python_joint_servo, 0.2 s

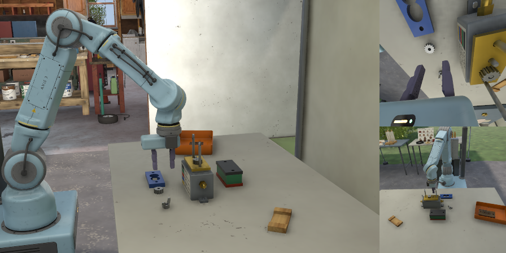R joints -6 17 -24 115 -5 57 51, 465 -100 886, 1 1 -100, 100 0 1, 37. Torso joints 371. Camera 284 -1227 1292, 20 95 -25, 98 -21 -2
arm.servo_j([-0.104, 0.298, -0.424, 2.015, -0.095, 1.003, 0.890])
arm.gripper.move(0.037)
torso.move(0.371)

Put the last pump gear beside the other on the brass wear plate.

arm.servo_j([-0.095, 0.319, -0.414, 2.102, -0.034, 0.883, 0.898])
